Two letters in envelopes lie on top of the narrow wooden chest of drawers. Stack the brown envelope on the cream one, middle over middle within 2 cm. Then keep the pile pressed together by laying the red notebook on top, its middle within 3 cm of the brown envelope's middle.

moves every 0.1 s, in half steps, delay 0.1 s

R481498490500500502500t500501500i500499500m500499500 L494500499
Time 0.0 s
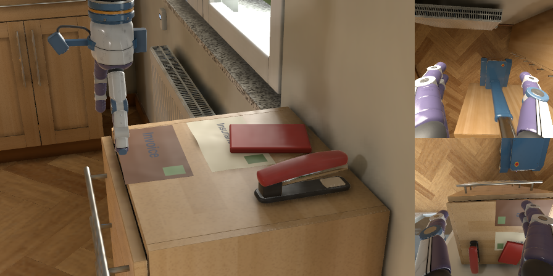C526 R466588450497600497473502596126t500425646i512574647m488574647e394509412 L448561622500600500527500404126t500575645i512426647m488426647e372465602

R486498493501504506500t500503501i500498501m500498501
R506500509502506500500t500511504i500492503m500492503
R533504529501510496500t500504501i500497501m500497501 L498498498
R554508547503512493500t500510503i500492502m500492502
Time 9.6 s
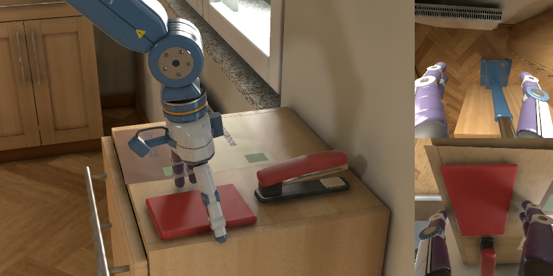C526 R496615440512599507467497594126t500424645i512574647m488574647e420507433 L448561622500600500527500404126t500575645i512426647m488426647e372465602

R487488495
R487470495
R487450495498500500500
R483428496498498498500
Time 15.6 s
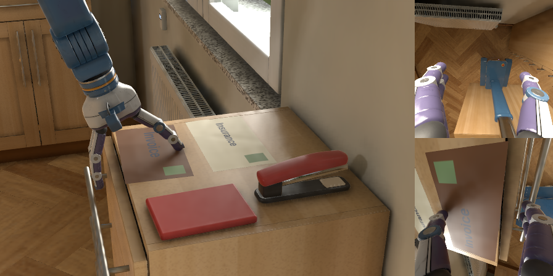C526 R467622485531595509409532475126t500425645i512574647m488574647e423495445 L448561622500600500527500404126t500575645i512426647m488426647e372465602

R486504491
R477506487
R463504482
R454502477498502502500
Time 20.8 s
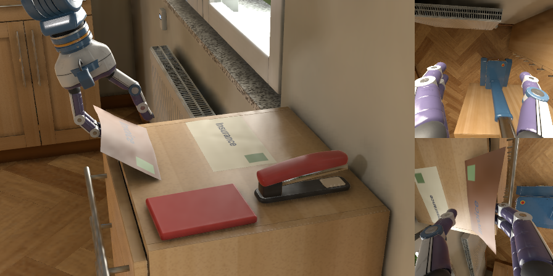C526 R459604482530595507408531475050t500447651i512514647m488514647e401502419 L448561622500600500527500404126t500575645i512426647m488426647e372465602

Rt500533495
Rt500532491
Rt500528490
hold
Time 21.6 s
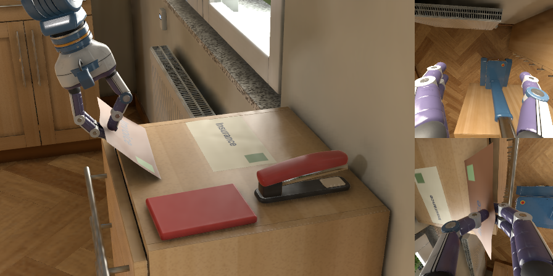C526 R459604482530595507408531475000t500501640i512514647m488514647e401502419 L448561622500600500527500404126t500575645i512426647m488426647e372465602

R500480490500500502500
R507474492
R520464496
R533462501502500500500
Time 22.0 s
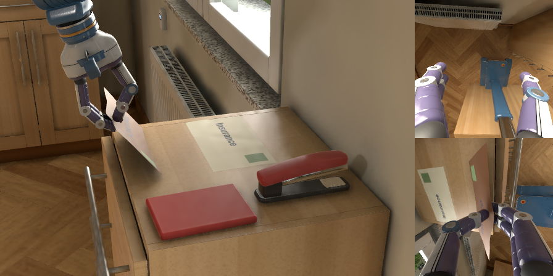C526 R462599483529595507408530475000t500501640i512514647m488514647e402496423 L448561622500600500527500404126t500575645i512426647m488426647e372465602

R553474509503498495500
R569490515505496493500
R576502518504494491500
R580506517506494488500
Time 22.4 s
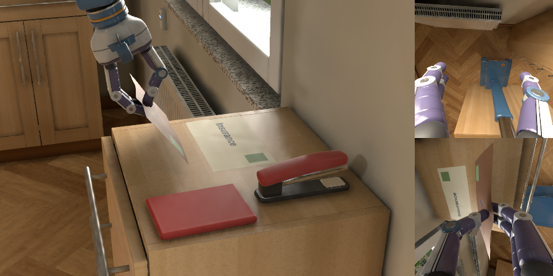C526 R476594486533594510410534474000t500501640i512514647m488514647e407482440 L448561622500600500527500404126t500575645i512426647m488426647e372465602

R575508516506494488500
R571508513506494488500
R557518510504494491500
R540530505
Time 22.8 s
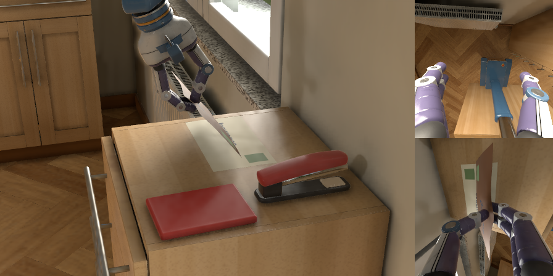C526 R495596491539591514414541471000t500501640i512514647m488514647e417481456 L448561622500600500527500404126t500575645i512426647m488426647e372465602

R521536501501498496500
R506534499
R492520493
R484506491
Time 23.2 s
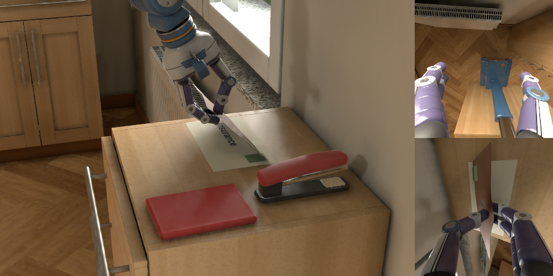C526 R503602493540590516415543470000t500501640i512514647m488514647e424486464 L448561622500600500527500404126t500575645i512426647m488426647e372465602

R479498490498500498500
hold
hold
hold
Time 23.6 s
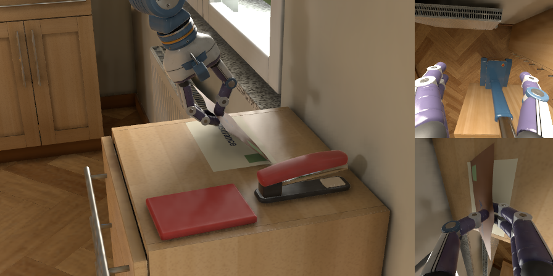C526 R503603493540590516414543472000t500501640i512514647m488514647e425487465 L448561622500600500527500404126t500575645i512426647m488426647e372465602

hold
hold
hold
hold
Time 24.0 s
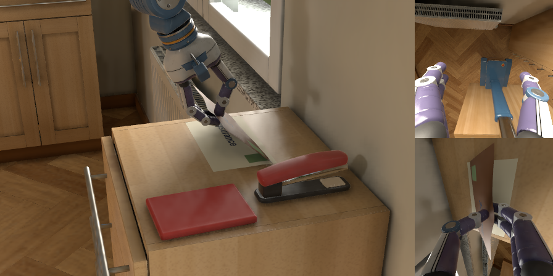C526 R503603493540590516414543472000t500501640i512514647m488514647e425487465 L448561622500600500527500404126t500575645i512426647m488426647e372465602

R482504494495498497500t500475506i500509500m500509500
R482510494495500497500t500470506i500517500m500517500
R478516493t500471504i500515500
R472522492m500510500
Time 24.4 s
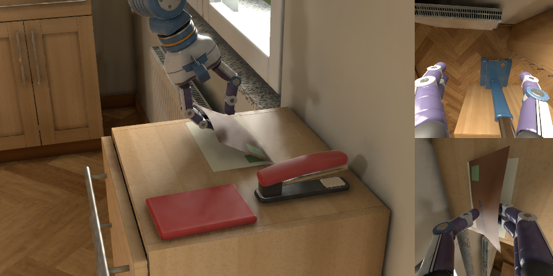C526 R503604493541590515414543472029t500478645i512524647m488524647e426487466 L448561622500600500527500404126t500575645i512426647m488426647e372465602

R467528491498500498500
R465532491
R466530493500502500500
R466526495
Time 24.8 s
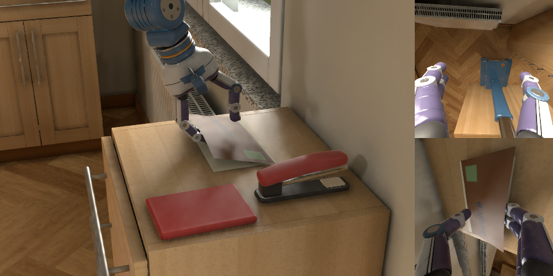C526 R502609493541590514414543471045t500468645i512530647m488531647e428490467 L448561622500600500527500404126t500575645i512426647m488426647e372465602

R464518494
R457512493
R451508491497502497500
R451504491
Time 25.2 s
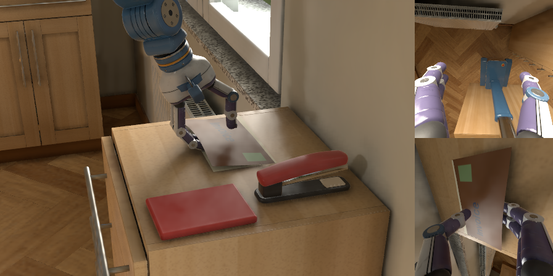C526 R500612493540591514414542471046t500468645i512531647m488531647e429491467 L448561622500600500527500404126t500575645i512426647m488426647e372465602

R449502491
R449500491
R453492490
R457486491500500498500
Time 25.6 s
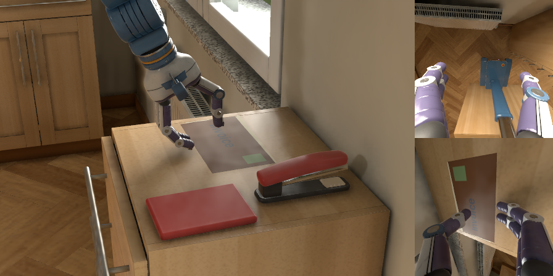C526 R494610491541590513414543472046t500468645i512531647m488531647e426489462 L448561622500600500527500404126t500575645i512426647m488426647e372465602

R468492495
hold
hold
hold
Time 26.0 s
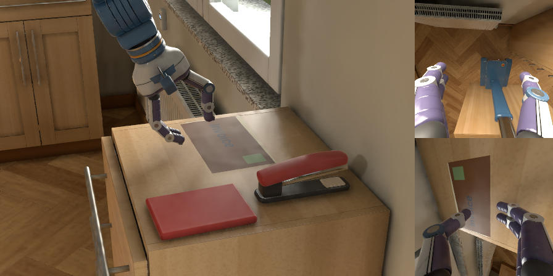C526 R491607490542590513415544471046t500468645i512531647m488531647e423487458 L448561622500600500527500404126t500575645i512426647m488426647e372465602

R487506499
R487502497500502500500t500494500i500506500m500506500
R485484489500510502500t500482500i500518500m500518500
R485464479503518503500t500472500i500529500m500529500
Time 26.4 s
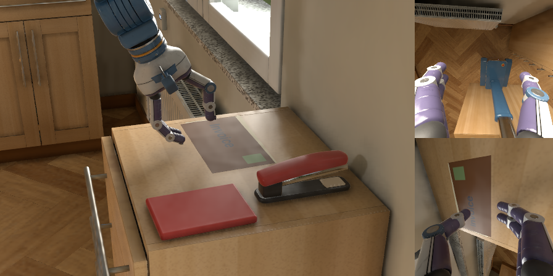C526 R491607490542590513414544472051t500465645i512533647m488533647e423487458 L448561622500600500527500404126t500575645i512426647m488426647e372465602

R485444471504528507500t500465500i500532500m500531500
R486436464504534509500t500477500
R485448460505536511500i500515499m500515499
R488466456505536511500t500494499m500507499
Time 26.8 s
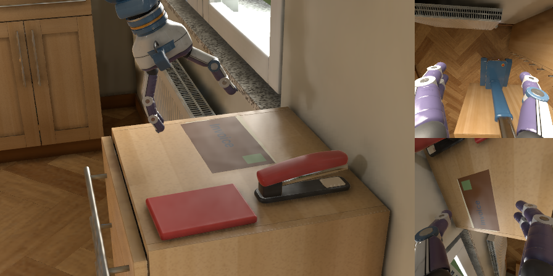C526 R492594485540592508409540492118t500431646i512566647m488566647e416482452 L448561622500600500527500404126t500575645i512426647m488426647e372465602

R491484453505536513500
R493496452505536511500t500498500
R493500452505538511500
R493498452505538511500
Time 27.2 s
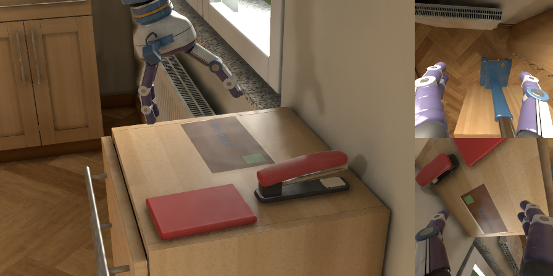C526 R492591476533594502407532518126t500427645i512572647m488571647e412482446 L448561622500600500527500404126t500575645i512426647m488426647e372465602

R493498452505536511500
R493498450505536511500
R493498450505536511500
R493498450503536512500
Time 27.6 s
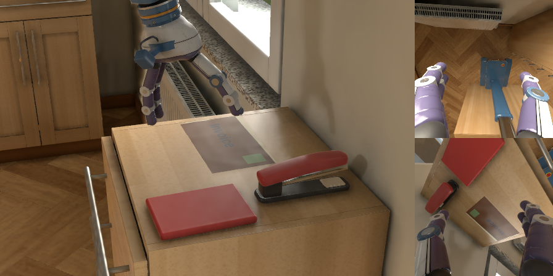C526 R492591468526597499413524543126t500427646i512572647m488571647e412485442 L448561622500600500527500404126t500575645i512426647m488426647e372465602

R493498450503536512500
R493498452505536511500
R493496452505538511500
R493496452505536511500
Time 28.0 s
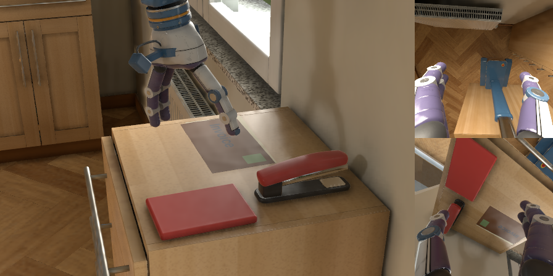C526 R493591459517598498426515565126t500427646i512572647m488571647e412489439 L448561622500600500527500404126t500575645i512426647m488426647e372465602

R493498452504536509500
R495498450504536509500
R495496450505538511500
R493500452505538511500
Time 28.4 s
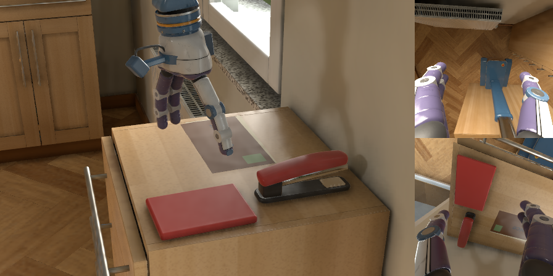C526 R494591450510599498444507582126t500427646i512572647m488571647e413492436 L448561622500600500527500404126t500575645i512426647m488426647e372465602

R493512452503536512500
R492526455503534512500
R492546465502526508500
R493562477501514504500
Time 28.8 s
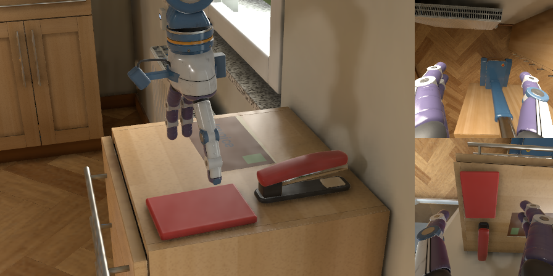C526 R494596441502600500466500594126t500427646i512572647m488571647e416497436 L448561622500600500527500404126t500575645i512426647m488426647e372465602

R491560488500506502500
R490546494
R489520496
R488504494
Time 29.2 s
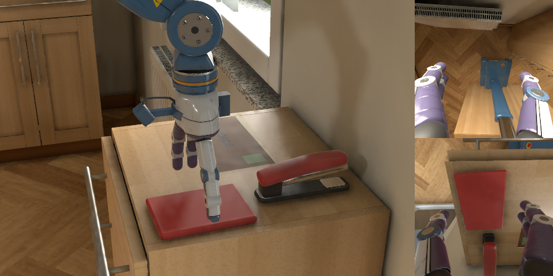C526 R495608440500600501470499595126t500427646i512572647m488571647e422503438 L448561622500600500527500404126t500575645i512426647m488426647e372465602

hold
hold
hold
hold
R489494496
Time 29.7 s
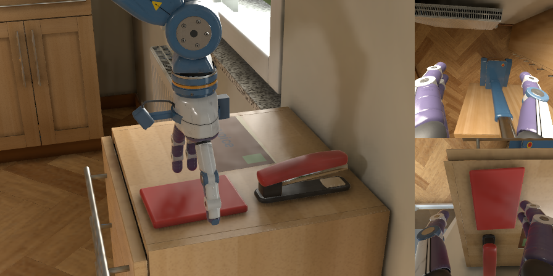C526 R495608440501600501470499595126t500427646i512572647m488571647e422503438 L448561622500600500527500404126t500575645i512426647m488426647e372465602

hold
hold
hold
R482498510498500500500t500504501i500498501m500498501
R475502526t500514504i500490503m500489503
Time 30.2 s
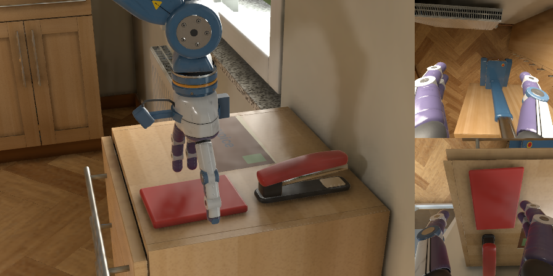C526 R495608440501600501470499595126t500427646i512572647m488571647e422503438 L448561622500600500527500404126t500575645i512426647m488426647e372465602

R474512528t500505501i500497501m500496501
R478522519498500502500t500515503i500488503m500488503
R483528508t500496497i500501498m500503498
R487528499t500504500i500497500m500496500
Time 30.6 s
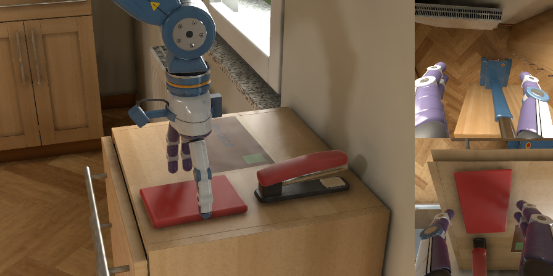C526 R492611446500600500469500595111t500437648i512565649m488564649e423502440 L448561623500600500527500404126t500575645i512426647m488426647e372465602

R490516494t500492497i500505497m500506497
R490502492
Rt500493498
hold
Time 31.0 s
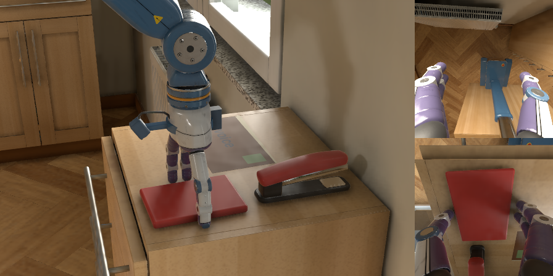C526 R492616447500600500469500595114t500434646i512565647m488565647e425504442 L448561622500600500527500404126t500575645i512426647m488426647e372465602

Rt500506500i500494500m500494500
R488496494500502500500t500515500i500488500m500487500
Rt500513500i500488500m500487500
Rt500508500i500488500m500488500
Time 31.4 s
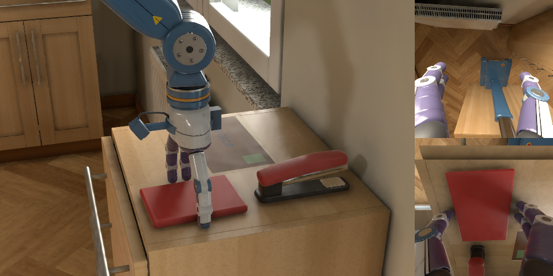C526 R492616447500600500469500595107t500438646i512561647m488561647e425504441 L448561622500600500527500404126t500575645i512426647m488426647e372465602

Rt500495500i500500501m500500501
R490494494t500499501i500499501m500498501
Rt500504502i500497501m500497501
Rt500508501i500492500m500492500
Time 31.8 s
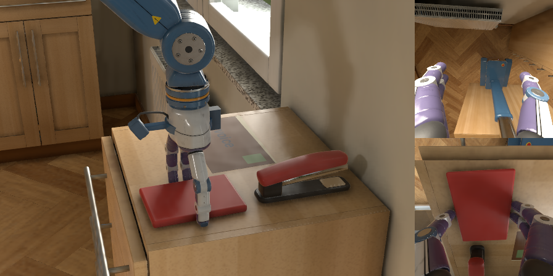C526 R492616447500600501469499595099t500439646i512556647m488556647e425504441 L448561622500600500527500404126t500575645i512426647m488426647e372465602

Rt500508500m500492500
Ri500492500m500492500
Rt500508500 L496498499
R488490494i500494500
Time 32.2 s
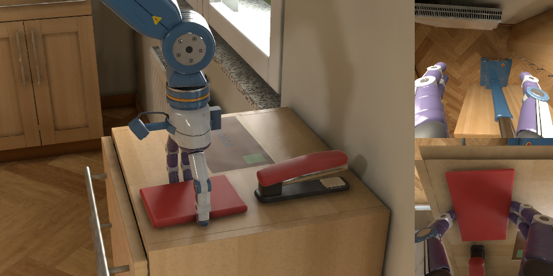C526 R492616447500600501469499595096t500440646i512553647m488553647e425504441 L448561622500600500527500404126t500575645i512426647m488426647e372465602

R488484494t500509501
R488476494
R488470492
R488468492
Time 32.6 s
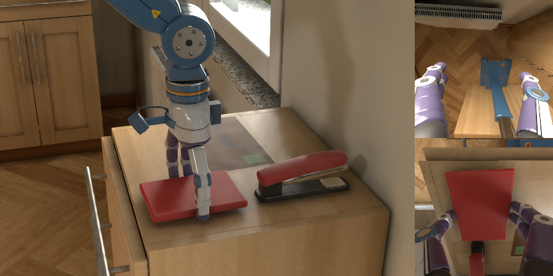C526 R492613447500600501469499595096t500440645i512553647m488553647e424503440 L448561622500600500527500404126t500575645i512426647m488426647e372465602

R490470494
R490480494
R488488494
hold
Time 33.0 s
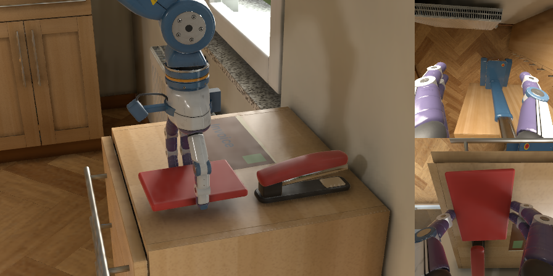C526 R492609447500600501469499595096t500440645i512553647m488553647e422501439 L448561622500600500527500404126t500575645i512426647m488426647e372465602

hold
R491496504498510500500
R491494516498520500500
R490492531500530500500
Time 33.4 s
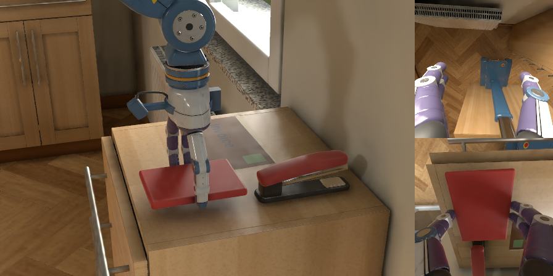C526 R492609448500600500473500596096t500440645i512553647m488553647e422500440 L448561622500600500527500404126t500575645i512426647m488426647e372465602

R492492539500536500500
R493492541500538500500
R492492539500538500500
R492492539500540500500
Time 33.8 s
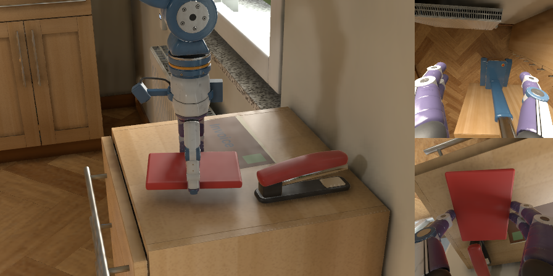C526 R492608457500600500499500600096t500440645i512553647m488553647e424497446 L448561622500600500527500404126t500575645i512426647m488426647e372465602

R495492540500540500500
R497492540500538500500
R499492539500538500500
R500494537500538500500
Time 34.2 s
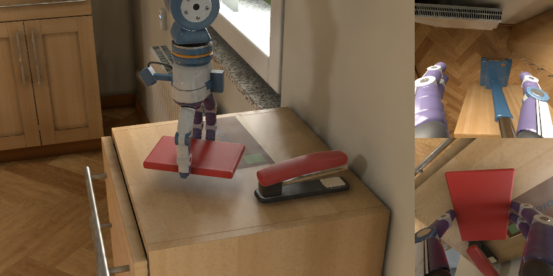C526 R493607467500600500526500596096t500440645i512553647m488553647e427495454 L448561622500600500527500404126t500575645i512426647m488426647e372465602

R502494538500538500500
R504496538500538500500
R506496538500538498500
R506496536500538498500
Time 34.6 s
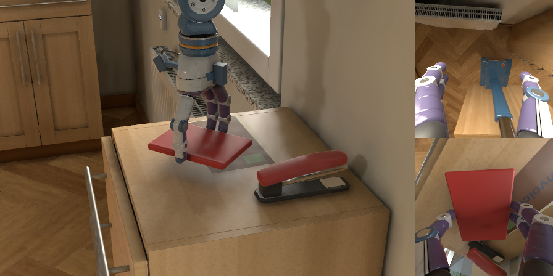C526 R495607476500600500552500585096t500440645i512553647m488553647e430494463 L448561622500600500527500404126t500575645i512426647m488426647e372465602

R510496535502538500500
R511498532502538500500
R511498532500538500500
R514496534500540498500
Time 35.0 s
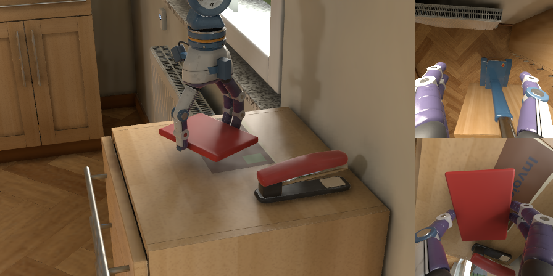C526 R499607484501600500573499568096t500440645i512553647m488553647e432494471 L448561622500600500527500404126t500575645i512426647m488426647e372465602

R516498533500538498500
R516498533500538500500
R514500534500538500500
R513508530500536500500
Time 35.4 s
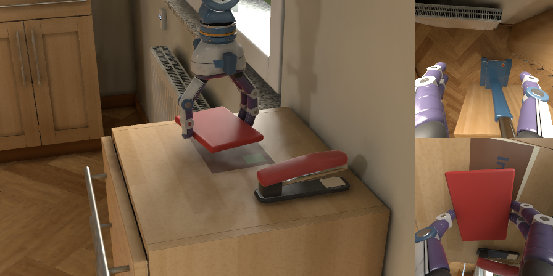C526 R503607492500600500589500545096t500440645i512553647m488553647e434497479 L448561622500600500527500404126t500575645i512426647m488426647e372465602

R510520525500530500500
R505526513502518498500
R498526502
R495522495
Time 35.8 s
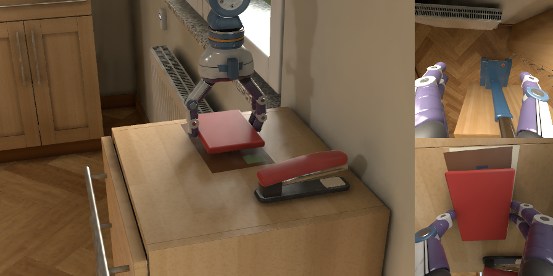C526 R506612497501600500596499528096t500440645i512553647m488553647e437502485 L448561622500600500527500404126t500575645i512426647m488426647e372465602

R494514493
R495506495
hold
hold
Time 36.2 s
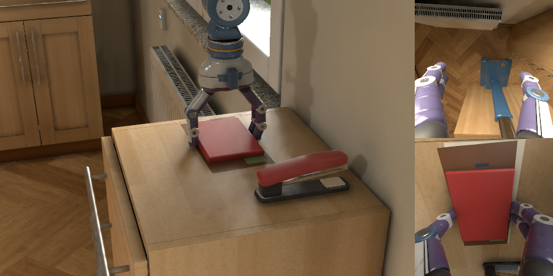C526 R506615497501600500596499529096t500440645i512553647m488553647e438504485 L448561622500600500527500404126t500575645i512426647m488426647e372465602

hold
Rt500507501i500496500m500496500
Rt500502500i500499500m500498500
Rt500499500i500501500m500501500
Rt500497500i500503500m500503500
Rt500495500i500505500m500505500
Rt500488500i500515500m500516500
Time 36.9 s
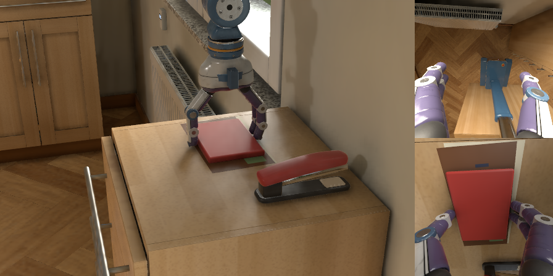C526 R506615497501600500596499529100t500438645i512556647m488555647e438504485 L448561622500600500527500404126t500575645i512426647m488426647e372465602

Rt500491500i500514500
hold
hold
hold
